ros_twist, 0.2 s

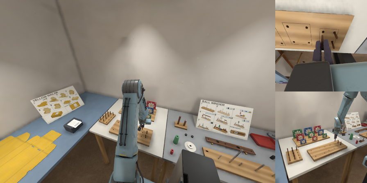R 131 -465 112, 2 -9 -100, -96 -27 0, 6. Base. Camera -29 99 817, 30 -82 -50, -94 -34 0

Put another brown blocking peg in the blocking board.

twist: {linear: {x: -0.019, y: 0.004, z: -0.081}, angular: {x: 0.00, y: 0.00, z: 0.00}}
gripper: {position: 0.000}
cmd_vel: {linear: {x: 0.000, y: 0.000}, angular: {z: 0.00}}
